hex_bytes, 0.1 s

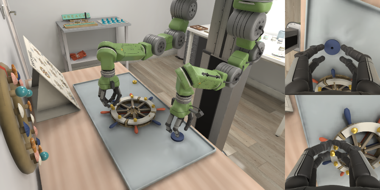R -143 556 803, -1 100 0, 87 1 50, 0, tips 18 -6 146, 18 7 146, -18 14 147, -18 -14 147. L 167 575 644, 0 100 1, -72 0 -69, 42, tips 19 29 147, 18 -29 147, -18 -29 147, -18 29 147. Base. Camera 630, 1 54 84, 100 -3 0

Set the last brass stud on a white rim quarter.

7418E2801800800800FFC800800800800800800800800800800800800800800800800800800AAD800800800800800800800800800800800800800800800
